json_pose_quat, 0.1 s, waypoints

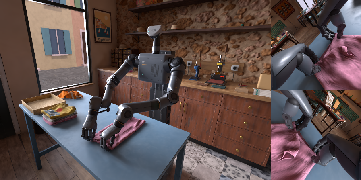R 716 -30 19, 1 1 -100, 90 43 1, 12, tips 16 31 124, 25 61 125, 6 58 125, -14 61 121. L 706 103 19, 1 -1 -100, -94 35 -1, 10, tips 16 -31 124, 24 -56 125, 6 -58 125, -13 -54 121. Base. Camera 1138 623 562, -76 -58 -30, -61 79 2
{"right": {"position": [0.716, -0.030, 0.019], "rotation": [0.000, 0.535, 0.845, 0.007], "gripper": 0.012, "thumb": [0.016, 0.031, 0.124], "index": [0.025, 0.061, 0.125], "middle": [0.006, 0.058, 0.125], "ring": [-0.014, 0.061, 0.121]}, "left": {"position": [0.706, 0.103, 0.019], "rotation": [0.001, -0.572, 0.820, -0.005], "gripper": 0.010, "thumb": [0.016, -0.031, 0.124], "index": [0.024, -0.056, 0.125], "middle": [0.006, -0.058, 0.125], "ring": [-0.013, -0.054, 0.121]}, "base": [0.000, 0.000, 0.000]}

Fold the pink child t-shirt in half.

{"right": {"position": [0.714, -0.032, 0.016], "rotation": [0.000, 0.536, 0.844, 0.007], "gripper": 0.000, "thumb": [0.017, 0.036, 0.123], "index": [0.024, 0.054, 0.125], "middle": [0.006, 0.050, 0.125], "ring": [-0.014, 0.056, 0.121]}, "left": {"position": [0.703, 0.105, 0.015], "rotation": [0.002, -0.571, 0.821, -0.005], "gripper": 0.000, "thumb": [0.016, -0.038, 0.123], "index": [0.023, -0.048, 0.124], "middle": [0.006, -0.050, 0.125], "ring": [-0.012, -0.050, 0.121]}}
